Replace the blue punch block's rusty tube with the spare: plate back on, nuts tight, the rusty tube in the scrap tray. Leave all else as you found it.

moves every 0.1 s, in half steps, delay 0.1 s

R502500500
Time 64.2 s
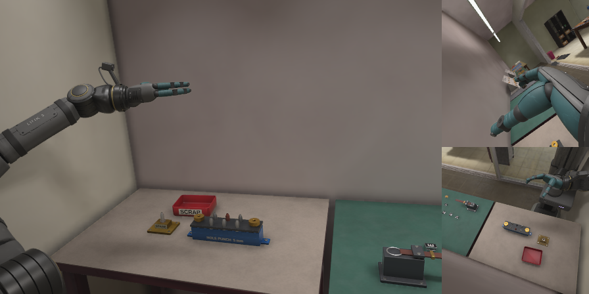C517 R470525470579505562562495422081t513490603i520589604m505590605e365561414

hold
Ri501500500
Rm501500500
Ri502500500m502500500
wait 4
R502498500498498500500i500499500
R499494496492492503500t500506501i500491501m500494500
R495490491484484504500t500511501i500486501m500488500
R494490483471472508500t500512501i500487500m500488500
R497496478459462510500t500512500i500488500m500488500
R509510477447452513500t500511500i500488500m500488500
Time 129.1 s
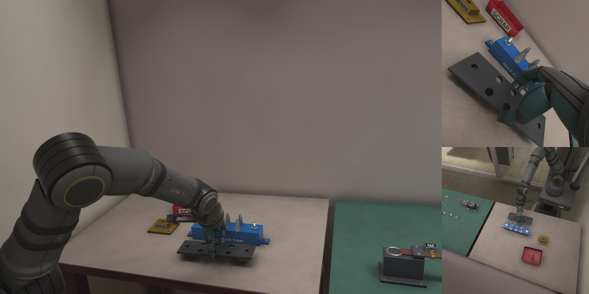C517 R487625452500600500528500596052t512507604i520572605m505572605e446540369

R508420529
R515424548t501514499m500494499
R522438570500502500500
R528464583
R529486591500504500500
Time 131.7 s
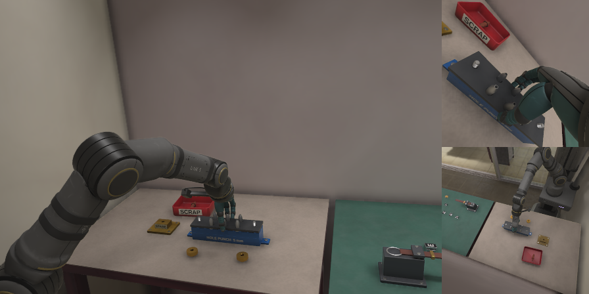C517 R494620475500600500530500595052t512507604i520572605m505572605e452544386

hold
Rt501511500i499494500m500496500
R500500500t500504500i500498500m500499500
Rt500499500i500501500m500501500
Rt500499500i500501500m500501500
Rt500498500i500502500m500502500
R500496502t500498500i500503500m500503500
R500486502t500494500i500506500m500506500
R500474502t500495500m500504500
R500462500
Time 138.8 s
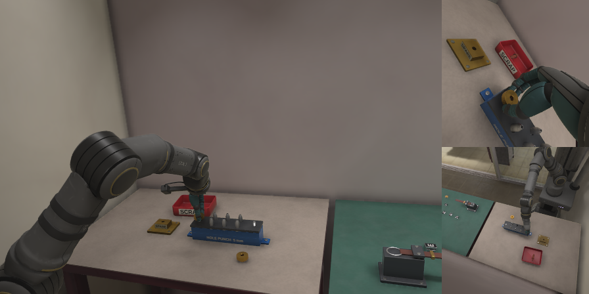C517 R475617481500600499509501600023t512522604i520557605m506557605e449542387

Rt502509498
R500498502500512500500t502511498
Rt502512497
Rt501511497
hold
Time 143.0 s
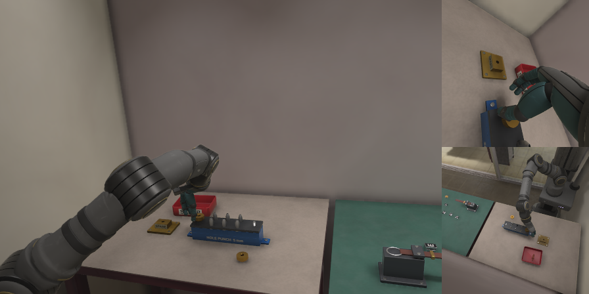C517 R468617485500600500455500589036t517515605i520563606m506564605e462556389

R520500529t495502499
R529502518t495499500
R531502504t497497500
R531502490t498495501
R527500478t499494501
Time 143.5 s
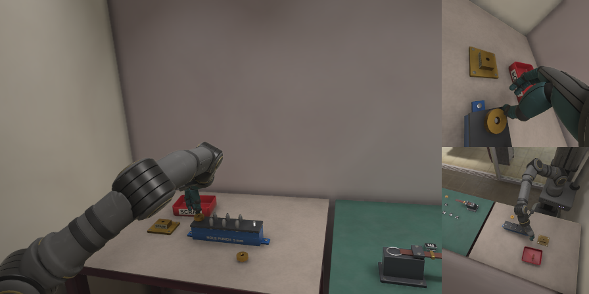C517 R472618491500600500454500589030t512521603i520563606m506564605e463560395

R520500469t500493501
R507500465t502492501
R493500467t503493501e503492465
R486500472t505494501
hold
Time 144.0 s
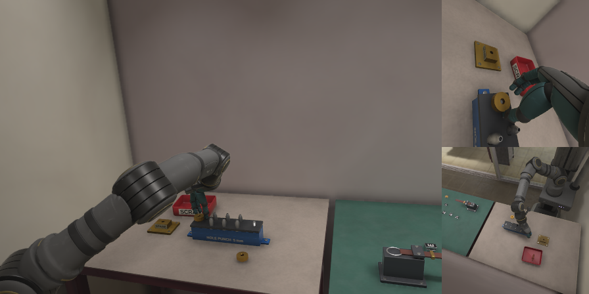C517 R475618485500600500454500589037t509514604i520563606m506564605e464559390

R493500493t505500500
Rt504501500
Rt503503500
R500498500
R496498499500496500500t501504500
R484498498500490500500
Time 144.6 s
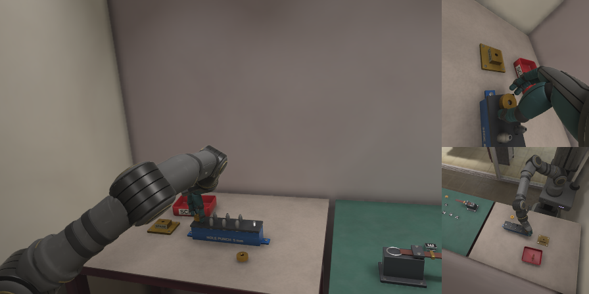C517 R474618483500600500454500589040t514511605i520563606m506564605e464558388

R472500500500484500500t500505499
R465500507500478500500
R466500517500476500500t500506499
R474500528500476500500t499507499
R486500532500478500500t497508499
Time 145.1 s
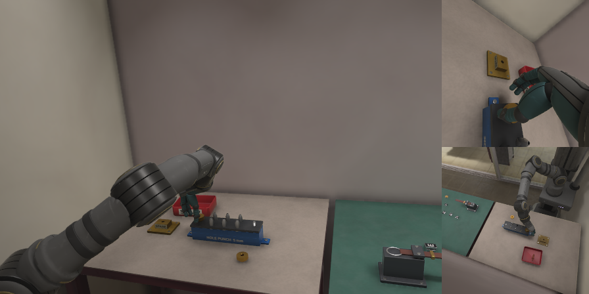C517 R469618483500600500445500583040t516511604i520563606m506564605e464559389

R500500532500478500500t495507500
R512500527500476500500t494504500
R521500517500476500500t494501500
R526502511500478500500t495498500
R526502513500484500500t496496500
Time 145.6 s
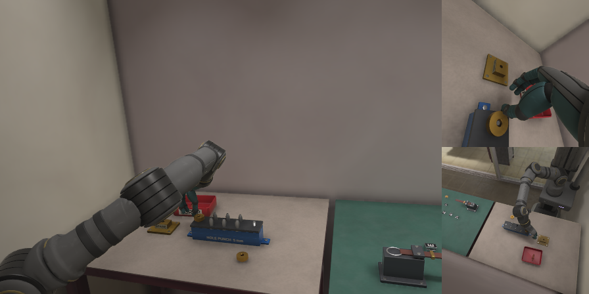C517 R468618489500600500431500573030t513521604i520563606m506564605e465565398

R524502513500488500500t498495501
R528500500500488500500t500495501
R532498483500484500500t502497501
R530498466500482500500t503498500
R516498457500478500500
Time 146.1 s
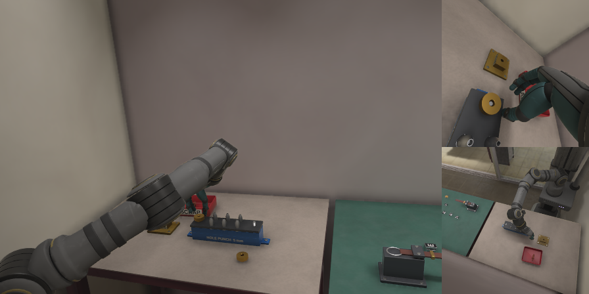C517 R474618490500600500424500565035t510516605i520563606m506564605e465570404

R502500453500472500500
R492500459500468500500t501506500i500494500m500495500
R492500473500474500500t500505500
R494500487t500505500i500494500m500495500
Ri500497499m500498500
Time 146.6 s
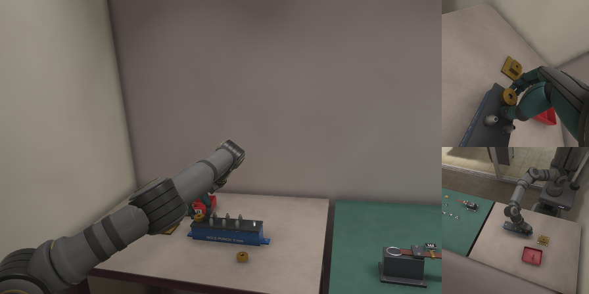C517 R475618481500600501413500549029t513518605i520560606m506560605e466570401

R498500498498510500500t500506499i500495499m499497499
R500498498498540500500t501514496i499491497m499494497
R500498500500574500500t502520494i499489497m499491497
R500498500500604500500m500492497e486430411
R500498500500620500500t503519494i498488497m500491497
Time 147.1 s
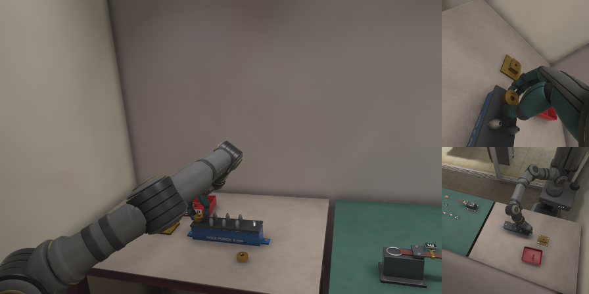C517 R475618481500600500422500562022t511522604i521557605m505557604e467567395

R500498500500624500500
R500498500502622500500t506517496i498490498m500493498
R500500500502614500500t506515496i498491498m500494498
R500500500502608500500t506512497i498493498m500495499
R502500500500600500500t506508498i498494498m500497499
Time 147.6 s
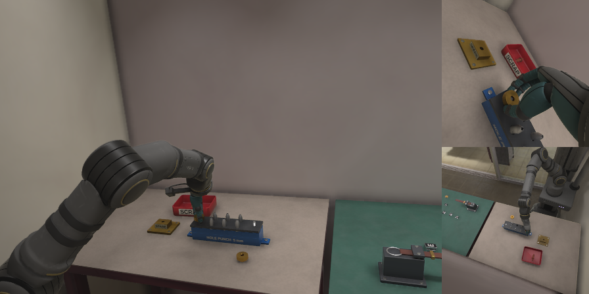C517 R474618481500600499497501600021t510522604i521556606m505557605e453546385

R502500500500592500500t508506499i498496499m500497499
R504498499500582500500t507504499i498497499m500497499
R504498499500574500500t508506499
R506498499500566498500t505508499i499496499m499494499
R504496499500554498500t505512497i498493498m499493498
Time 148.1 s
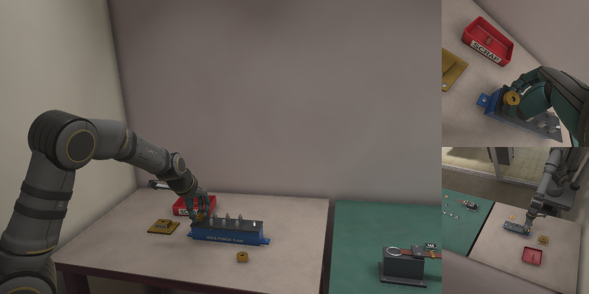C517 R474618481499600500554501584023t512521604i520555605m506558605e431534396

R504496499500534498500t505515496i498492498m499492497
Rt505513496i498493498
Rt505512497m500494498
Rt505511497i498494498
R504498497500502500500m500495498
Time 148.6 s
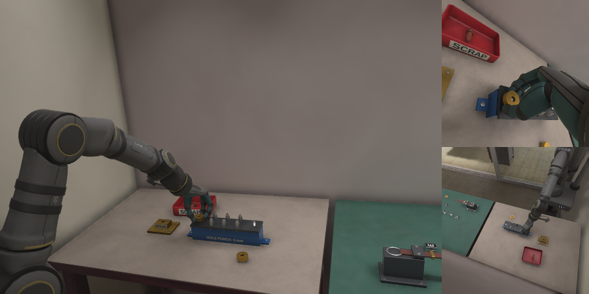C517 R474618481500600500576500565022t512521604i521555605m505557605e426534400

hold
Rt506512497
hold
R504498497500512500500t506518495i498491498m500491497
R504498497500540500500t506527490i497487496m499487495
R504498499500570500500i497486496
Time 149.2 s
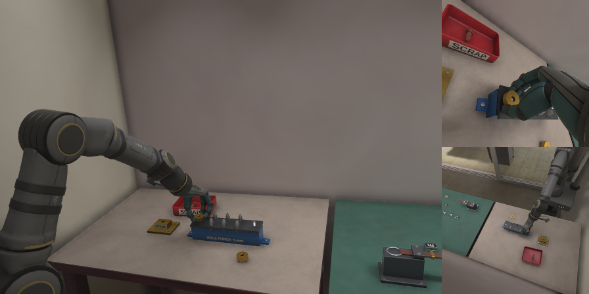C517 R474618481500600500577500564022t512521604i521555605m506557605e426534400

R506498497498592500500t506525491
R505498495498596500500t505522492i498488496e503524550
R505498493498584498500t506520493i498491497m500489496
R505498491500564498500t507518494i498493497m500491496
R503498494500538500500t508516496i498494498m500492497
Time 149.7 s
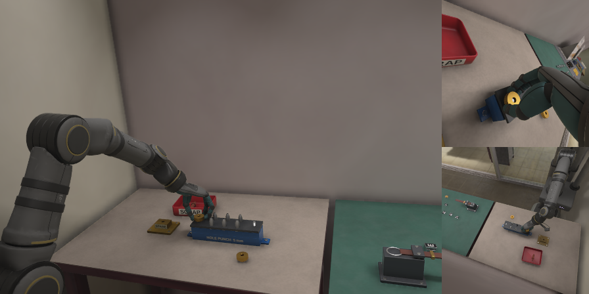C517 R474618482500600500599500514021t511522604i521553605m505558605e425537408

Rt508514496i498494498
Rt509514496
hold
R501500496498502500500
Rt506509498i498496499m499496499
R501498496t501502500i500499500m500499500
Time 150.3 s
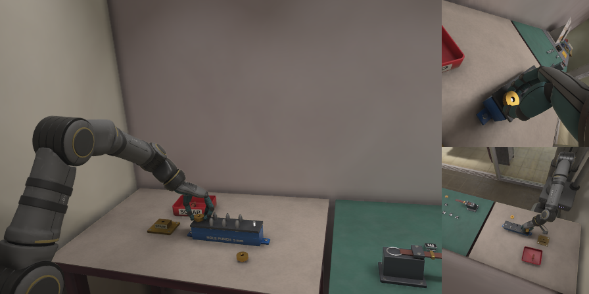C517 R474618481500600501600500498022t510521604i521554605m506557605e425539411

Rt500499500i500501500m500501500
Rt500499500i500501500m500502500
Rt501499500i500502500m500503500
R500498500t500498500i500502500m500503500
R500494502t501495500i499507500m500505500
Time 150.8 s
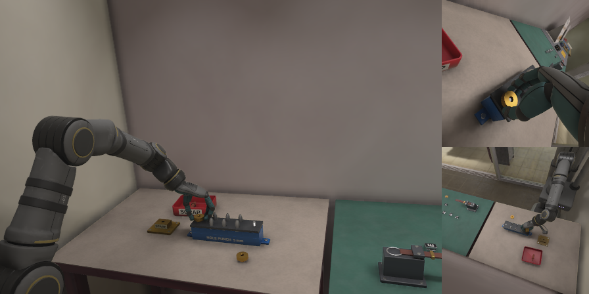C517 R475618481500600500600500497027t510519604i521557606m506559605e425539411

R500482502t502496500m500503500
R502468498500496500500t502498500i499504500
R509450491500486500500t502498500i499503500m500502500
R519442475500470500500t501499500
R536450455500452500500
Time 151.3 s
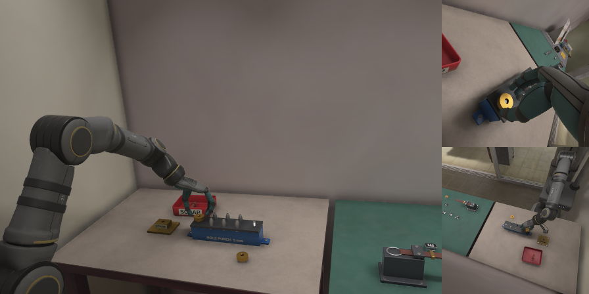C517 R475613481500600500600500499036t512515604i520563606m506564605e424537409

R555472434500440500500
R573502413500434502500
R581526404500432502500
R579542402500434500500
R576550409500436498500
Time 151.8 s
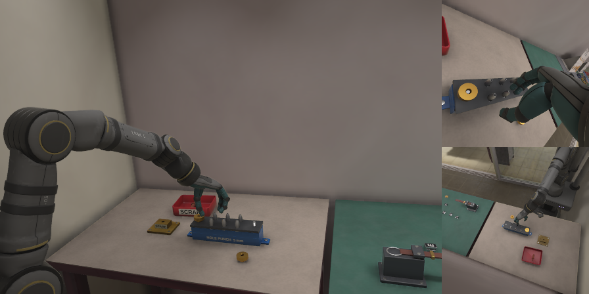C517 R486609467499600500592501540038t512514604i520565606m506565605e423531394

R569556418500436498500
R562558427500436498500
R551552442500444498500
R535542461500454500500
R519526479500470500500
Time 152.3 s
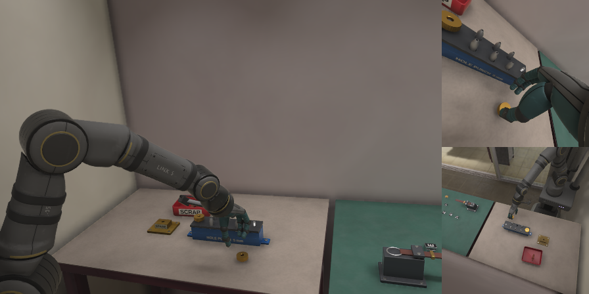C517 R500620450500600500565500576038t512514604i520565606m506565605e434533385

R509512491
hold
hold
hold
R503510504
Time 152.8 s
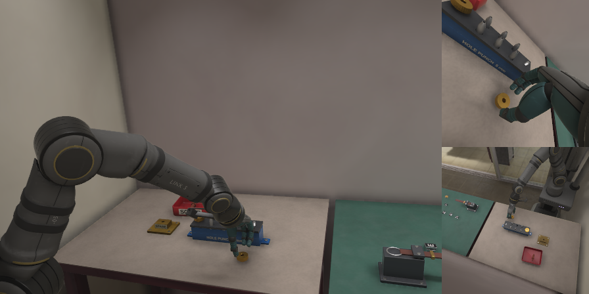C517 R503624447500600500554500584038t512514604i520565606m506565605e440536381

R503520506
R503528506
R502528502
R500522500
R500516500t500503500i500497500m499497500
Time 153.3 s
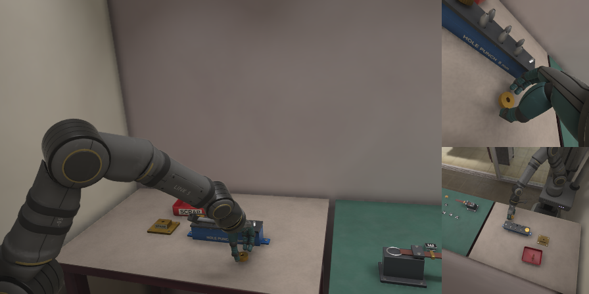C517 R503628448500600500554500584038t512514604i520565606m506565605e442537382

R500512502t500505500i500494500m499495500
Rt500505500m500495500
Rt500505500i500494500m500495500
Rt500504500m500496500
R500500500t500504499i500497499m500498499
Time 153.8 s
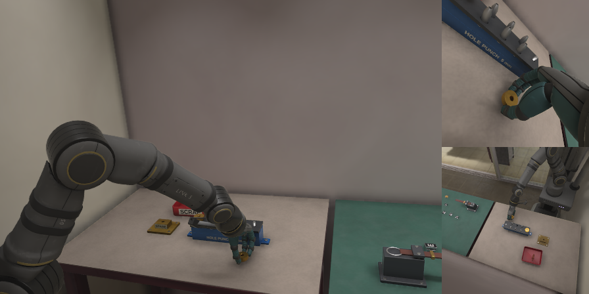C517 R503630448500600500554500584026t513520604i520558606m505559605e444538382

Rt501510497i500494498m500496498
Rt502517495i499491497m500493497
R500498500t502517495
R500484502500494500500i498490498m500493498
R503466506500488500500
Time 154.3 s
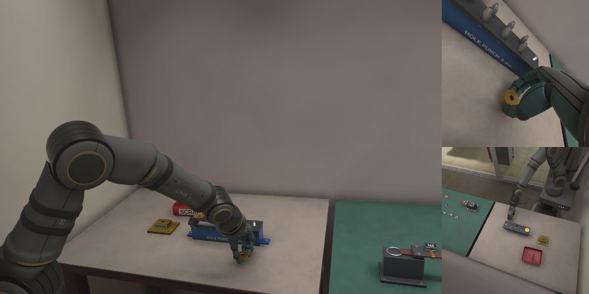C517 R503630448500600500554500584022t513522604i520557605m505556604e444538382

R509440519500478500500t502517495i499489497
R517420534500470500500t501510498i499492498m500496499e509504491
R526414559500464500500t501509498i499493498
R537420576502464500500m499497499
R540444587502462500500i499494498
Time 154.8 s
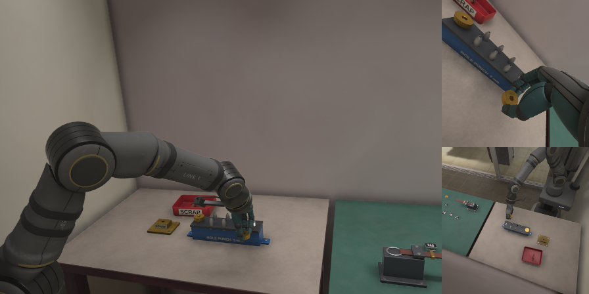C517 R506616454500600500537500593023t512521604i520557605m506556605e444538381

R540470581500464500500
R529498563500470500500m500497499
R520516540500478500500t502512498i500493499m500496499
R509516519502486500500t502513497
Ri499492498
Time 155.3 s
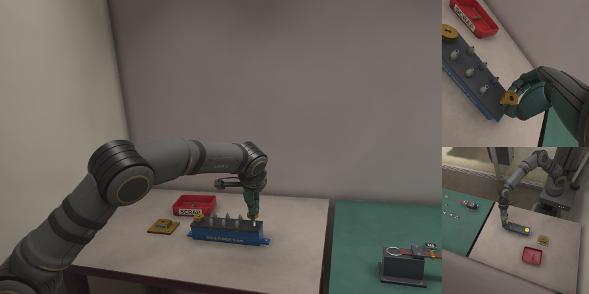C517 R512613468500600500515500599022t513522604i520557605m505556605e456549388

Rt501510497i499493498
R500500500t501508498i499494498m500497499
Rt501506499i499495499m500498499
hold
Rt501508498i499494499
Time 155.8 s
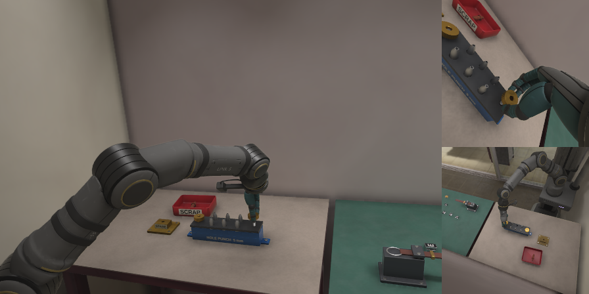C517 R513613469500600500513500599023t513521604i520557605m505556605e457550389

R500502500
R500506498t501510498i499493498m500497499
R502510498t501509498
R502510498t501510498m500496499
R500510500
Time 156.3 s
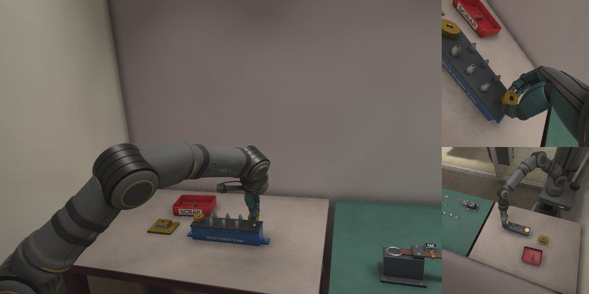C517 R513615468500600500513500599023t513521604i520557605m505556605e458550388

R500508500
R500508502
R500510500
R500510500498516500500
R498506500498546500500t501509498i499494499m500498499
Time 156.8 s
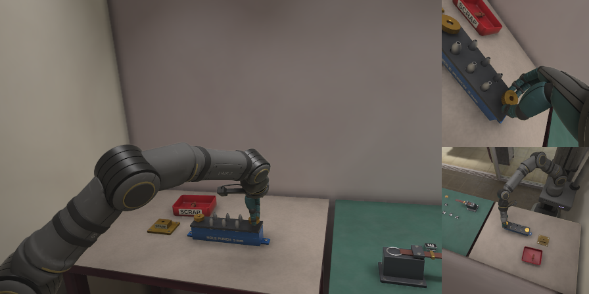C517 R513617468500600500514500599023t513521604i520557605m505556605e458551388

R498502500498580500500t501508498
R498500500498608500500
R498500500500618500500t501507499
R498498500502614498500m500496499
R500496500502590498500t502509498i499493498
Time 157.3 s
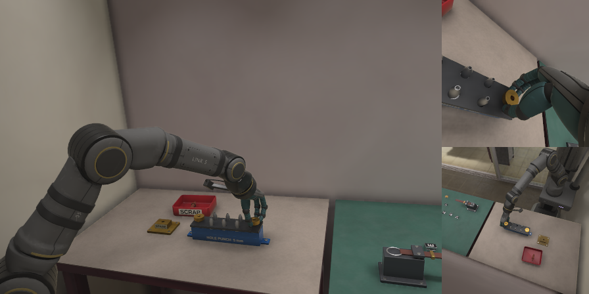C517 R513617468499600499570502571023t512522604i520557606m505557605e446542397

R500496500502554498500t502508498
R500496500500524498500
R500498500t502507499
hold
hold
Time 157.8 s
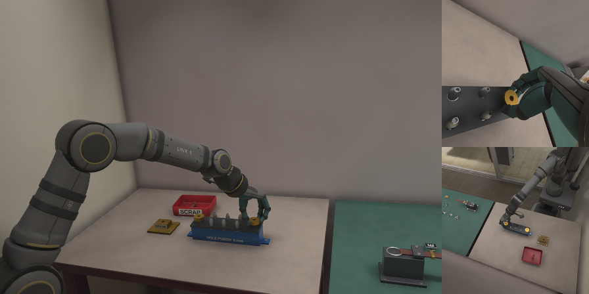C517 R513617468500600500589500546023t512521604i520557605m505556605e436540406

R505498503t501505499i500497500m500498500
R507498505t500501500i500499500m500499500
R511498507t500499500i500501500m500501500
R514498510i500503500m500503500
R511500519500488500500t501500499i500504500m500504500
R506500531500476500500t501501499i500504500m500504500
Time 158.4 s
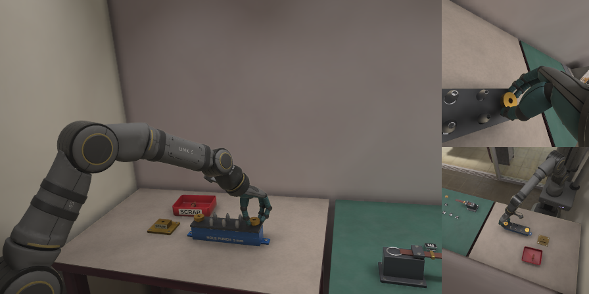C517 R514617469500600500589500546029t511516605i520558606m505557605e437541407

R508500539502466500500t502501499i500505500m500505500
R516500540502462500500t502504499
R524502529500462500500t501507499
R531502518500460500500t499508499
R531502502500462500500t497507500
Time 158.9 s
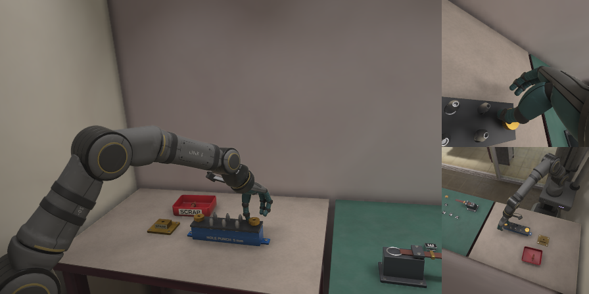C517 R515617476500600500577500564040t516511604i520564606m505563605e444545406

R529500490502460500500t495505500
R517500477502460500500t495501500
R504500469502460500500t495498500
R489502467500462500500t496496501
R476502471500462500500t498494501
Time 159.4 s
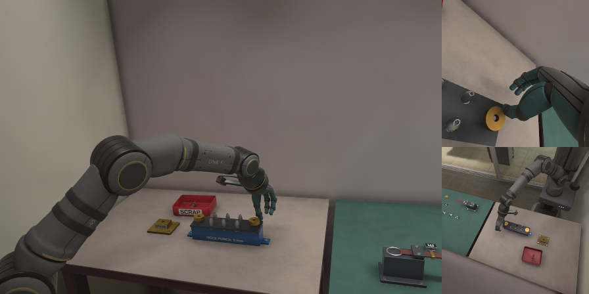C517 R520617475500600500556500583029t512522603i520564606m505563605e453549399

R465500481500462500500t500493501
R460500491500462500500t502493501
R469500498500474500500t504494501
Rt506497501
Rt506500500
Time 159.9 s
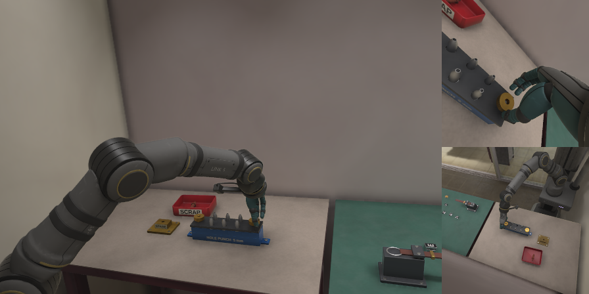C517 R514617471501600500532500595039t508512605i520564606m505563605e455549392

Rt505502500
hold
Rt502503500
Rt502504499
R498498502t501505499
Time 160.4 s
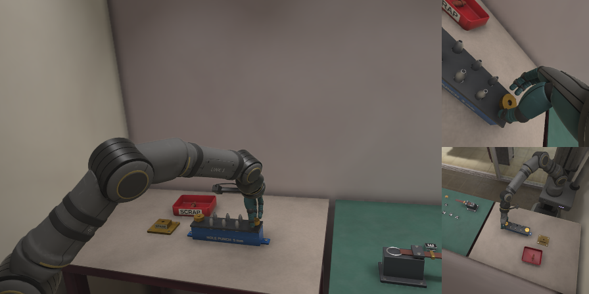C517 R513618471500600500531500595040t514511605i520564606m505563605e455549392

R491498509
R484500518t501505500
R484500529t501506500
R491500534t500508500
R505500536
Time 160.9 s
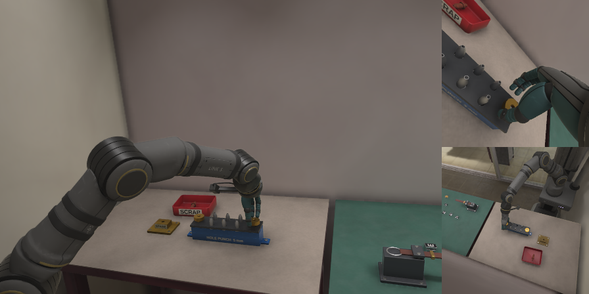C517 R511618473500600500531500595040t515511605i520564606m505563605e454548393

R519500532t497508499
R529500522t496506499
R534500511t495503499
R534500497t495500500
R530502486t496498500
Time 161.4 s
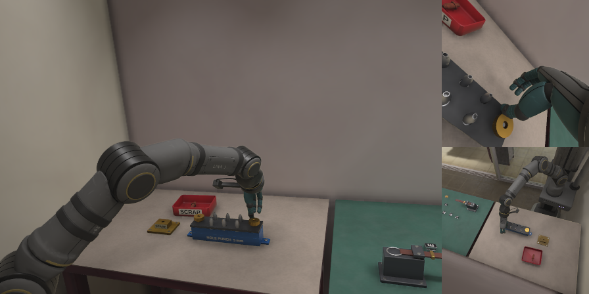C517 R514618479500600500531500595030t515521604i520564606m505563605e457552398

R520502473t497496500
R509500466t498495500
R495500464t499493501
R483500468t500492501
R473500478t502493501
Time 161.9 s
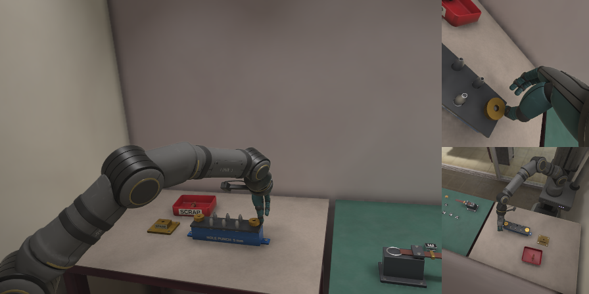C517 R518618474500600500531500595032t510519603i520564606m505563605e458553395

R468500488t503494501
R475500497t504497501
Rt505499500
Rt505501500
Rt504503500
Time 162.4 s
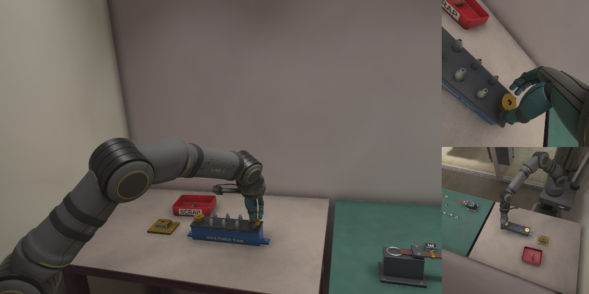C517 R514618471500600500531500595040t511511605i520564606m505563605e455549392

R498498500
Rt502504500
Rt501505500
hold
Rt501505500
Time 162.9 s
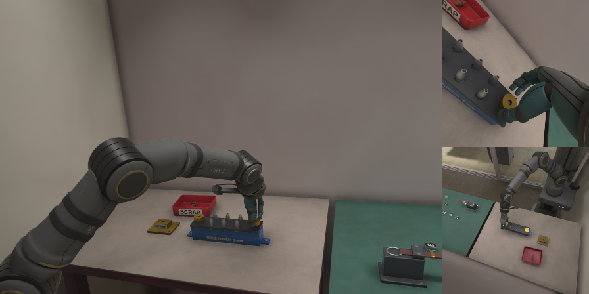C517 R513618471500600500531500595039t514512605i520564606m505563605e455549392

Rt501506499
R493500509500498500500t500506499
R486500516t500506499
R483500525500496500500
R488500530t500508499
R498500533500496500500
